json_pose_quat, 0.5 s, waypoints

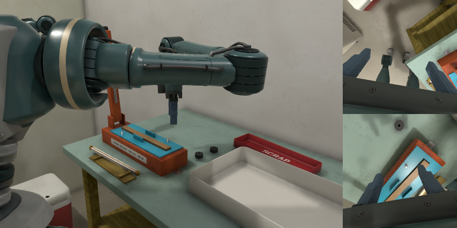R 334 -363 141, 0 0 -100, -98 -18 0, 68. L 473 87 192, 0 0 -100, 0 -100 0, 110. Base. Camera -517 -463 462, 93 11 -34, 12 -99 0
{"right": {"position": [0.334, -0.363, 0.141], "rotation": [0.001, 0.770, -0.638, 0.002], "gripper": 0.068}, "left": {"position": [0.473, 0.087, 0.192], "rotation": [0.000, -1.000, 0.000, 0.000], "gripper": 0.110}, "base": [0.000, 0.000, 0.000]}

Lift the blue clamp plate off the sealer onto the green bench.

{"right": {"position": [0.335, -0.302, 0.143], "rotation": [0.000, 0.551, -0.835, 0.002]}}
